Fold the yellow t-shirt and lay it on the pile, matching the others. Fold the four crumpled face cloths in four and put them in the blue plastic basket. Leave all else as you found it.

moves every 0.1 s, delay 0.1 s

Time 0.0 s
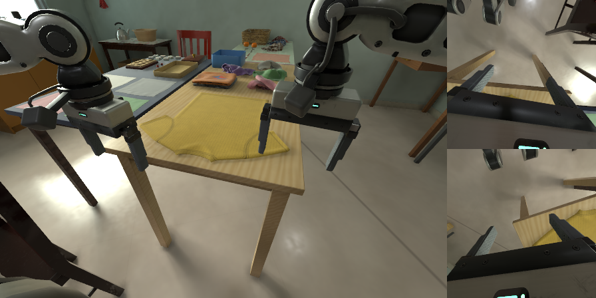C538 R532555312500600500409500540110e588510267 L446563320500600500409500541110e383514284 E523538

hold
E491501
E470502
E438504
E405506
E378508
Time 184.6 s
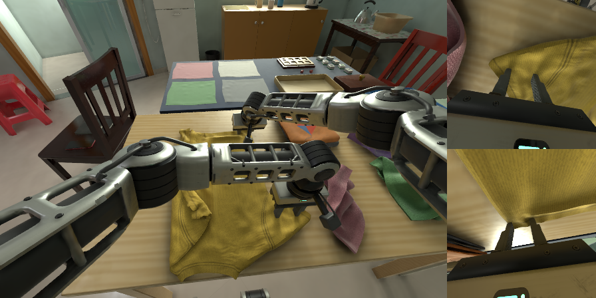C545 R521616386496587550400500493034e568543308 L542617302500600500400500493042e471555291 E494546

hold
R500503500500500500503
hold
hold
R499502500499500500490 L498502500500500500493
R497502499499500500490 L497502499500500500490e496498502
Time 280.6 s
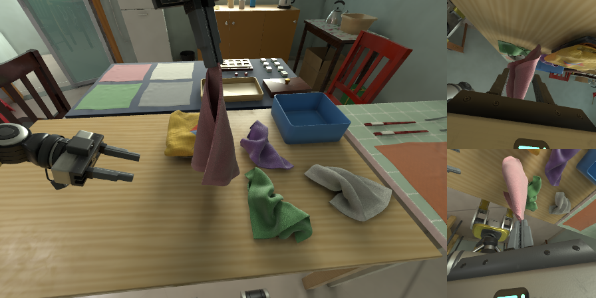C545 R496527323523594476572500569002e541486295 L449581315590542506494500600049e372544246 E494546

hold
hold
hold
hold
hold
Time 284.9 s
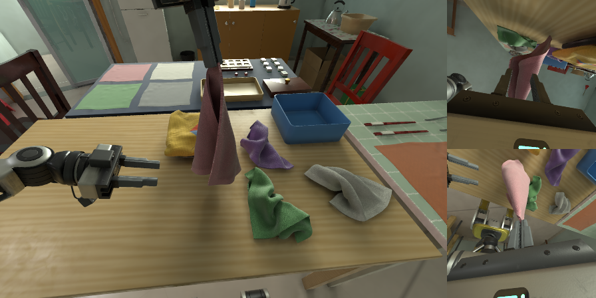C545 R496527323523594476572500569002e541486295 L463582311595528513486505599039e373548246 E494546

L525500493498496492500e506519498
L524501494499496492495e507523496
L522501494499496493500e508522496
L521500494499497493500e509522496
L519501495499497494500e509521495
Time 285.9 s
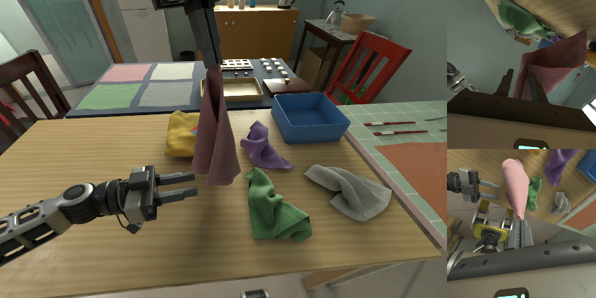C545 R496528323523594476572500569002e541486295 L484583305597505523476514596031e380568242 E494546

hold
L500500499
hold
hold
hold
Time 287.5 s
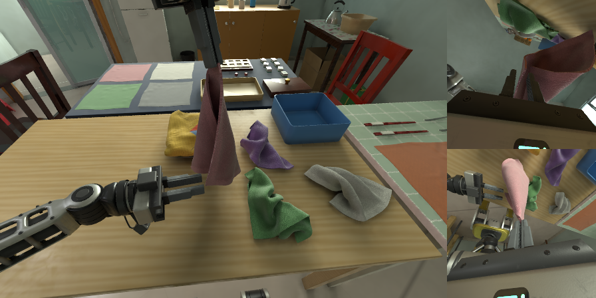C545 R496527323523594476572500569002e541486295 L488583305597505524476514596023e382570244 E494546

L511501503
L511501504
L509501503
L507501502500500500477
L503501502
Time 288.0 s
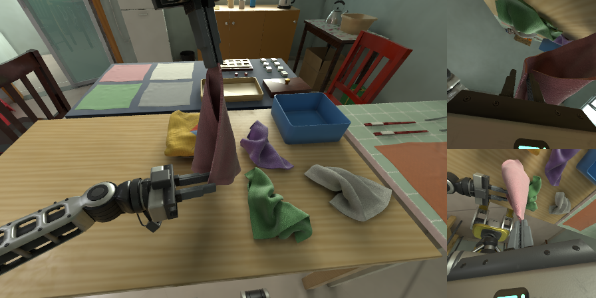C545 R496527323523594476572500569002e541486295 L494583306597505524476514596023e385572248 E494546

L501500502
hold
hold
hold
hold
hold
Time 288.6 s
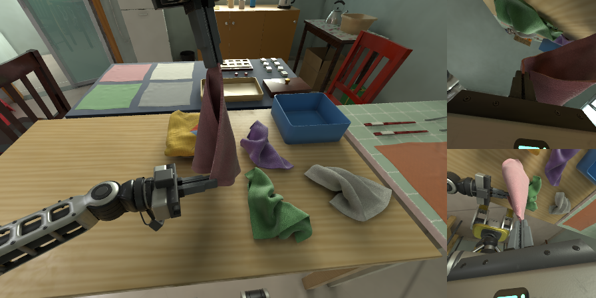C545 R496527323523594476572500569002e541486295 L495583307597505524476514596003e386573249 E494546

hold
R500500500500507500500 L497500500500500502500
R500501500501515501500 L494499500500501504500
R501501500502517502500 L493499500499501505500
R502501500502517502500 L493500500499501505500
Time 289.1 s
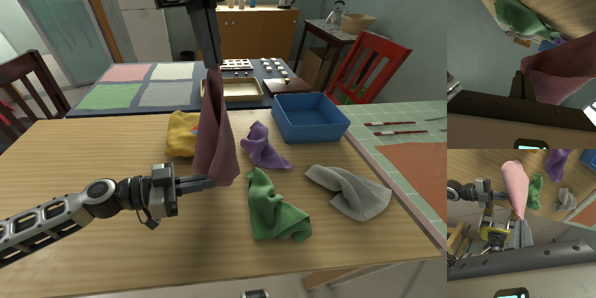C545 R496528323519595474581500558002e543486295 L494583307597509523476513596003e384570250 E494546

R501502499503517501500 L492500499500501506500
R501503499503517501500 L491500500500502507500
R502503499502517501500 L490499500499502507500
R502503500502517501500 L490499500499501507500
R502504500503517501500 L489500500500501508500
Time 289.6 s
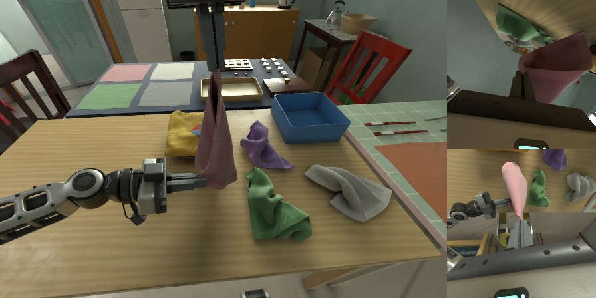C545 R497529323508596474595500530002e549484295 L489583307596521520477511597003e380562252 E494546

R502504499503516501500e512492494 L489499500500502508500
R503504499503516501500 L488499500499502508500
R503504499503517500500 L487499500499501509500
R503505500501517500500 L486498500499501509500
R503505500500517500500 L485497500499502509500
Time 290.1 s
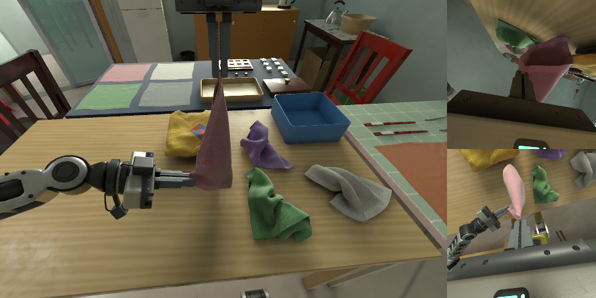C545 R498532322500598478600500499002e556480292 L482583307592536518478509597003e376552253 E494546

R503505500499517500500 L484496501499502510500
R503505499498517500500 L484495501499502510500
R503505499497517501500 L484494501500502510500e496484499
R503506499497516501500 L484494502500502510500e497485500
R503505499497516501500 L483492502499502510500e497487499
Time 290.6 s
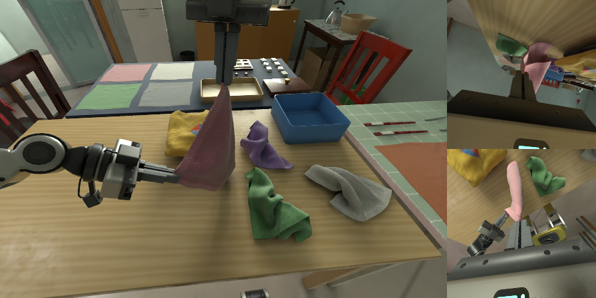C545 R500535322491597476594500465002e562480291 L473580308583554514480505598003e373542252 E494546

R503505499497517501500 L483491502499502510500e498488500
R503505499497517502500 L483490502499502510500
R503505500497517502500 L484489503499502510500
R503505500497517502500 L484487504500502510500
R503505499497517502500 L485486503500502510500
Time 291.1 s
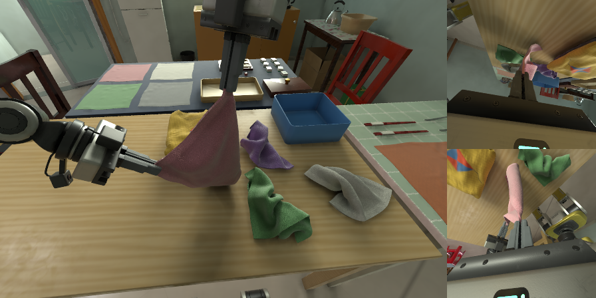C545 R501537322481595475580500440002e567480290 L464574309573568511482504598003e373537252 E494546

R503505499496516503500 L486486503499502511500
R502504499495516505500 L487485504499502511500
R502504500495517506500e522508499 L488485505499502510500
R503503500495517507500 L489484504499502510500
R503503500496517507500 L489484504499502510500
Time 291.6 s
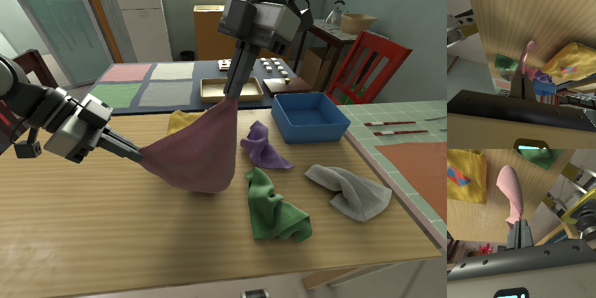C545 R502540321465590476557500418002e575481289 L457566311559581507485502599003e374532256 E494546

R502503499496517507500 L490484504500502510500
R501502499496516507500e523509495 L491484505500502509500
R501501500497516507500 L493485505499502509500
R501501500497514508500 L493485504499502509500
R500500500498511508500 L493485504499502509500
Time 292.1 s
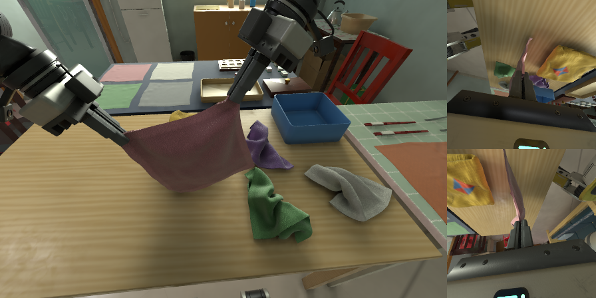C545 R503541321447583483529500404002e587485285 L452558313543590504488501599003e377527262 E494546

R500500500498508508500 L494485504499502509500
R500500501498506508500 L495486504500502508500
R500501500498505508500 L496487504500502508500
R500500500499504508500 L496488503499501508500
R500500500499504508500 L497489503499501507500
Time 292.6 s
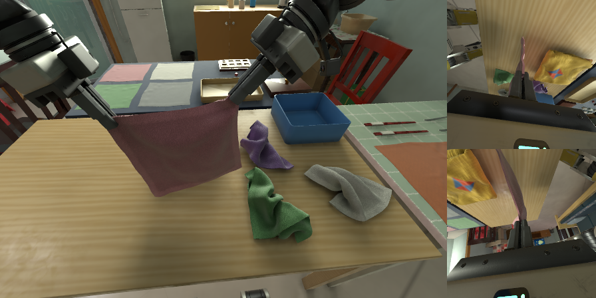C545 R503541321433573488517500401002e595489283 L449550316529596502491500600003e381521269 E494546

R500500500499504508500 L497489503500502506500
R500500500499504508500 L497490502500502506500e507488506
R500499500499505508500 L498492502500501506500
R500499500499505508500 L498493502500501506500
R500500500499504507500 L498494502500501505500
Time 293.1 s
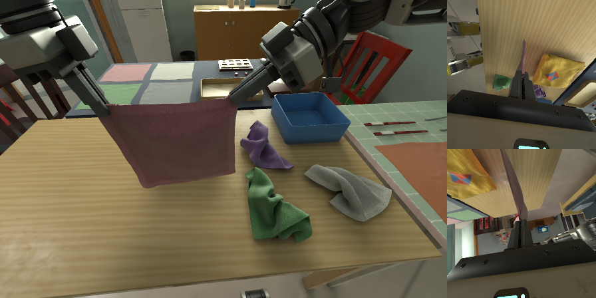C545 R503541321422562493509500400002e602495281 L447545317517599501493500600003e385515273 E494546

R500500500499502504500 L499496502
hold
R500500500
hold
hold
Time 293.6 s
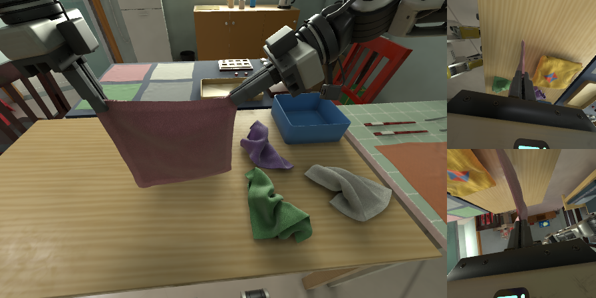C545 R503541321418558495506500400002e604498280 L447543318514599501494500600003e387514274 E494546

hold
hold
hold
hold
hold
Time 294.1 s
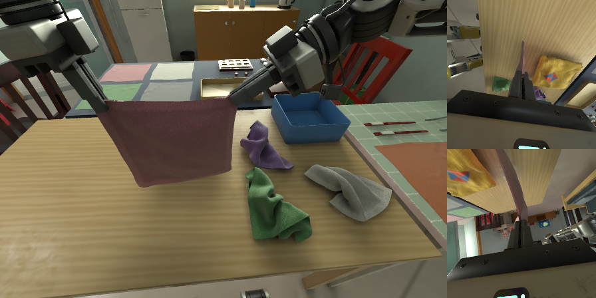C545 R503541321418558495506500400002e604498280 L447543318514599501494500600003e387514274 E494546

hold
hold
hold
hold
hold
hold
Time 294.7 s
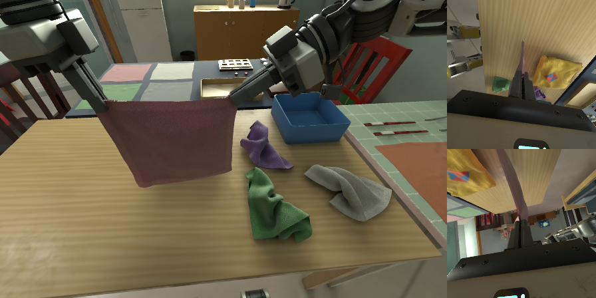C545 R503541321418558495506500400002e604498280 L447543318514599501494500600003e387514274 E494546

hold
R497502500 L497501499
R493503499 L494503499
R490504499 L491504499500500501500
R489506499 L489505499
R489507498 L488507498500500501500
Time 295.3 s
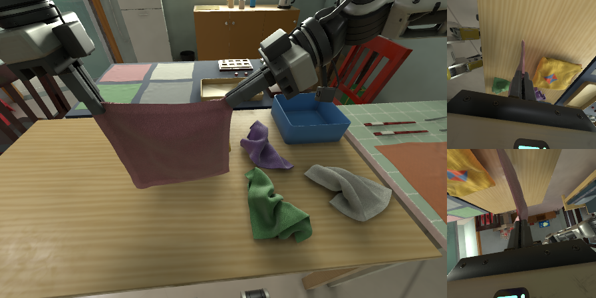C545 R501542321419558494507500400002e603498282 L445544317513599501494500600003e386514273 E494546

R488507498 L487508498
R487508498501501499500 L487508498500501501500
R487509498 L487508498499501502500
R488509498500500499500 L488509498
R490510498500500499500 L490510498500500501500
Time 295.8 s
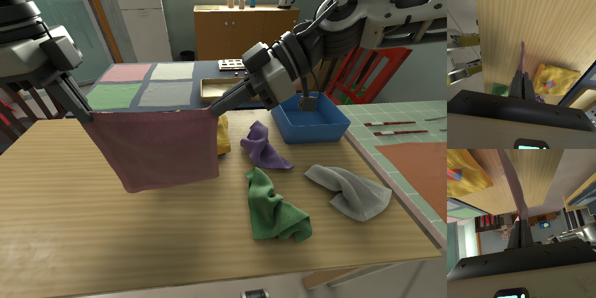C545 R494547320419559495506500400002e598497286 L438548316511599500494500600003e382517269 E494546

R492510498500500499500 L491510498
R494510497500500499500 L493509497
R495510497500500498500 L495510496
R496511496 L497511496
R498512494500501498500 L497512494
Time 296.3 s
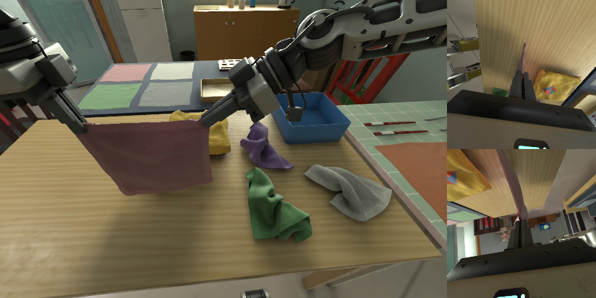C545 R490552318421560495507500400002e594496289 L433554315510599500494500600003e379520265 E494546

R499512493500501497500 L498512493
R499512491500500497500 L499512491
R499512491501500498500 L500513491
R500512491501500498500 L501512490
R501512490 L500512489
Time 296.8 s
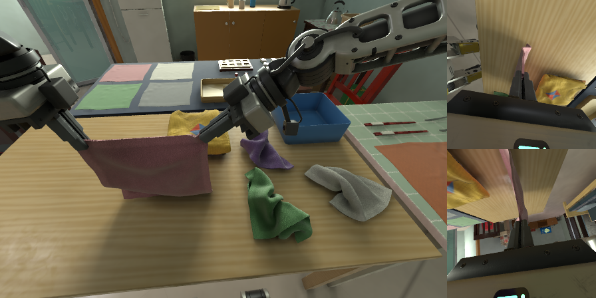C545 R489559314423564495506500400002e592495290 L433561311510599501494500600003e377523262 E494546

R501512488500500499500 L500512489
R501512487 L501512488e496501491
R501512487500500499500 L502511487
R502512487 L501511487
R502512487500501499500 L501512486
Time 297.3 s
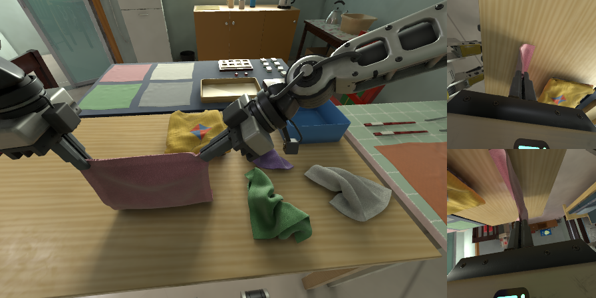C545 R489566308424565495507500400002e590495290 L433567304510599501494500600003e374525257 E494546

R501511486 L501512486
R501511486500500499500 L501511486
R501512487500500498500 L501511487
R501512487499500498500 L501512487
R501512486 L501512486499500500500
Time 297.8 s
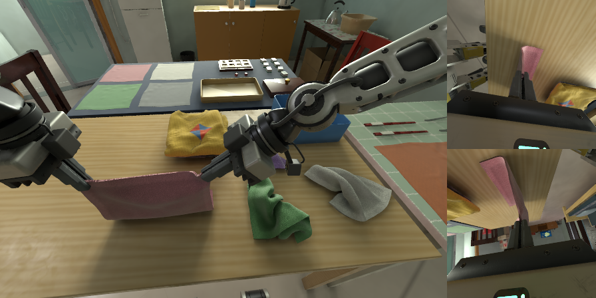C545 R490572301426567496506500400002e588493291 L433574297510599501494500600003e372527251 E494546

R502512485498500499500 L501512485498500500500
R502512485497500498500 L501512485497500500500
R501512485496500497500 L501512485496500499500
R501512485496500497500 L501512485496500499500
R501512487496500498500 L501512487496500500500
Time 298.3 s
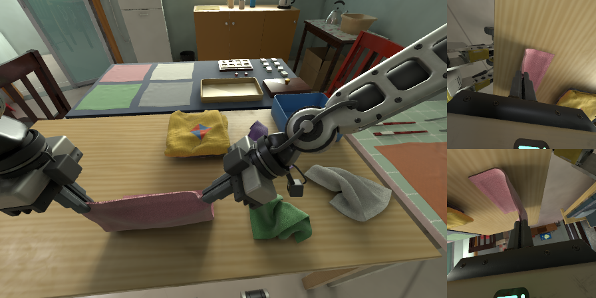C545 R490579292428569492507495400002e584493293 L434581289511599496493504600003e370529247 E494546

R501512489495500498500 L501511489495501500500
R501511492495500498500 L501511492494501500500
R500511495495500497500 L501511495494500500500
R500511498494500497500 L500512498494500499500
R500511501494500497500 L499511501494500499500
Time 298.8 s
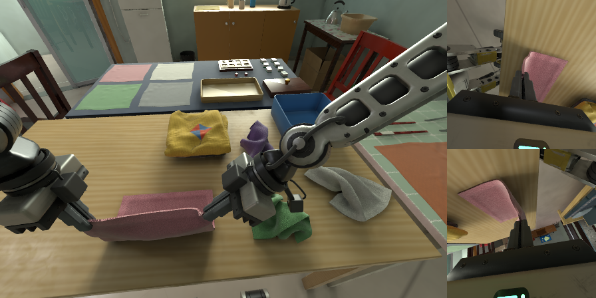C545 R490585287431571486506487401002e580496297 L434587284511599487494514599003e371531247 E494546

R500511504493500496500 L500511503493500499500
R500511505493499495500 L500511504493500500500
R500511505493499495500 L499511506492500500500
R499510506493499496500e498514507 L500510506492500499500e504501515
R499510507493499496500e499514506 L500510506493500499500
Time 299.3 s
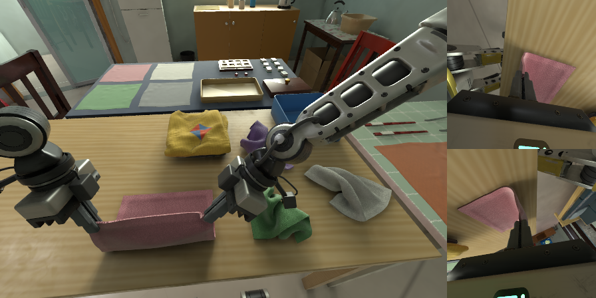C545 R490591289437574476506474404002e577501301 L434593285512596474494527596003e373534253 E494546

R500510507494499497500e496513506 L499509507495500500500
R499510507495499497500e495511506 L499510507495500500500
R499510509496499497500e495509505 L499510509496500500500
R500511511496499497500 L499510510496500500500
R499511512496499497500 L499510511496500500500
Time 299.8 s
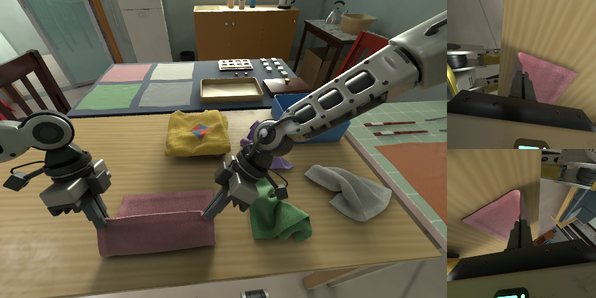C545 R490596293442574467506464407002e575507304 L434598289513593464494536593003e375535260 E494546

R499511513497499498500 L499510512496500500500
R499511514497499498500 L499510513497500499500
R499511514497499498500 L499509513497500499500
R499510513497499498500 L499509513497500500500
R499508513498500498500 L499508512
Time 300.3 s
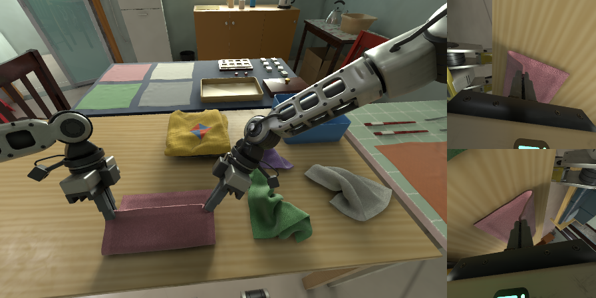C545 R490602300446574461506457410002e572514307 L433603296514590458495543590003e379538266 E494546

R499507511498500498500 L499507510499500500500
R499506508 L499505508499500500500
R499504507e498508502 L499503506499500500500
R500502504e501506501 L500502503
Re502503500
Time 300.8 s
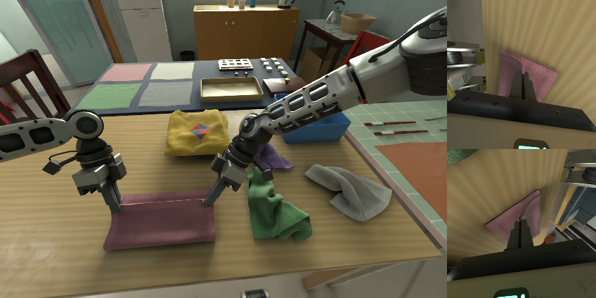C545 R489606306448575459506455411002e569518308 L433607301513589456494545589003e383540270 E494546

L500500500
hold
hold
hold
R500502503499500499500 L499502503499500500500
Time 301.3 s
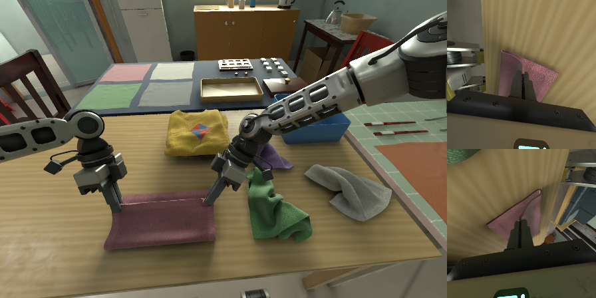C545 R489606306448575459506455411002e570519308 L433607302513589456494545589003e383540271 E494546

R500504506e500507501 L499504506
R499505509499499500500e499513502 L499505509499500500500
R499506511499499500500e498514502 L498506510499500500500
R498507512499500499500 L498508512498500500500
R499508513499500499500 L497508513
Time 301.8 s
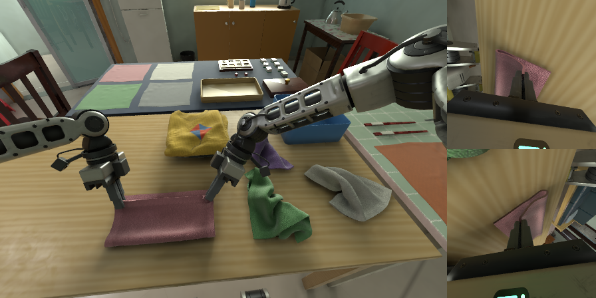C545 R489609310449574457506453412002e569523309 L432610306513588454494547588003e385541273 E494546

R499508513498500499500 L498507513499500500500
R499507512 L498506511
R499505510 L498505509499500500500
R499503507 L499504506
R500502503 L499502503
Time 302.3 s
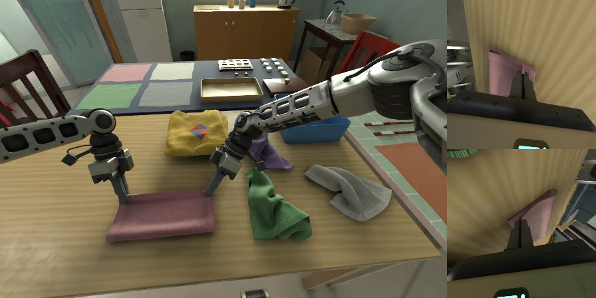C545 R488612317449574456505452413002e565528310 L431613312514587453494548587003e389544278 E494546

hold
L500500500
hold
R500500500500499500518 L500500500500500500517
R500499500 L500499500
R500498500 L500498500
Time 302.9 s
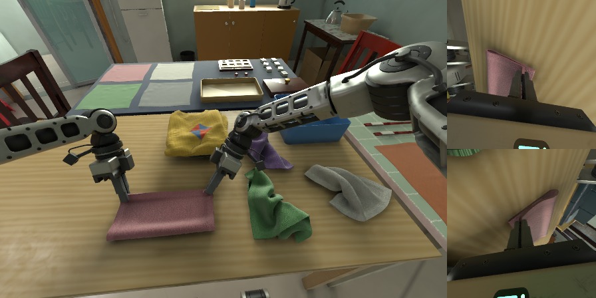C545 R488613317449574456506452412014e565529310 L431613312514587453494548587017e390544278 E494546

hold
R500499501 L500499501
R503496503 L499496503
R506492505 L499491506500500500503
R508489508500500500503 L499487508
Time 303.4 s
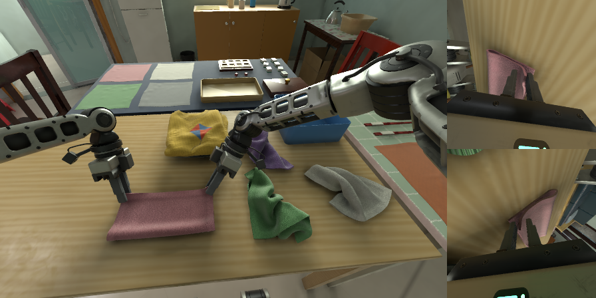C545 R489611318450574456506452413020e565528310 L431612313514587453494548587020e390544278 E494546

R509488508 L498485509
R508487507 L497485508e503491506
R506489505e506497499 L497486505500500500503
R502492503500499500500e504499499 L497488502
R499494500501497500505e500499500 L497491500501500500500
